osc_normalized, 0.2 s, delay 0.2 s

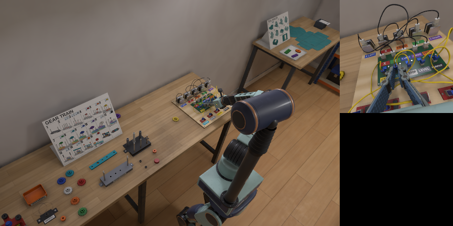R 562 -424 54, 71 2 -71, 4 -100 0, 11. Base. Camera -278 822 1384, 49 -51 -71, -64 -76 9

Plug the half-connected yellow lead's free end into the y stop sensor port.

[-0.001, 0.000, -0.022, 0.000, 0.000, 0.000, 1.00, 0.000, 0.000, 0.000]
